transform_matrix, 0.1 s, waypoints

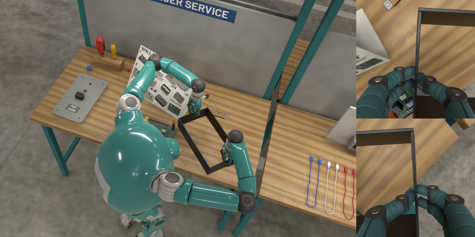R 392 -171 185, 0 1 -100, 0 -100 -1, 0, tips 0 -7 144, 12 7 146, -12 7 146. L 390 166 182, 0 -1 -100, 0 -100 1, 0, tips 0 8 144, 12 -6 146, -12 -6 146. Base. Camera -324 -754 1737, 32 48 -81, 88 -46 8
right matrix: 1.000 0.003 -0.003 0.392 0.003 -1.000 0.011 -0.171 -0.003 -0.011 -1.000 0.185; gripper: 0.000; thumb: 0.000 -0.007 0.144; index: 0.012 0.007 0.146; middle: -0.012 0.007 0.146
left matrix: 1.000 -0.001 -0.002 0.390 -0.001 -1.000 -0.007 0.166 -0.002 0.007 -1.000 0.182; gripper: 0.000; thumb: 0.000 0.008 0.144; index: 0.012 -0.006 0.146; middle: -0.012 -0.006 0.146
base: 0.000 0.000 0.000

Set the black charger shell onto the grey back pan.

right matrix: 1.000 -0.008 0.003 0.390 -0.008 -1.000 0.008 -0.172 0.003 -0.008 -1.000 0.185; thumb: 0.000 0.031 0.114; index: 0.012 -0.024 0.125; middle: -0.012 -0.025 0.125
left matrix: 1.000 -0.009 0.001 0.389 -0.009 -1.000 -0.008 0.167 0.001 0.008 -1.000 0.182; thumb: 0.000 -0.030 0.114; index: 0.012 0.027 0.124; middle: -0.012 0.026 0.124
base: -0.024 0.004 0.107
